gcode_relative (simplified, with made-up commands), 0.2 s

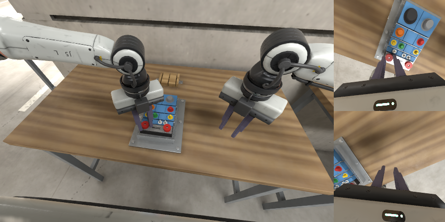R 390 -171 112, 0 0 -100, -61 -79 0, 32. L 396 108 87, 0 0 -100, 47 -88 0, 27. Base. Head 5 52. Camera 145 7 491, 62 6 -78, 10 -100 0

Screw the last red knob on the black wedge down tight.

T2 G91 G1 X-1.1 Y1.3 Z0.0 A0.0 B0.0 C-23.0 S17.7
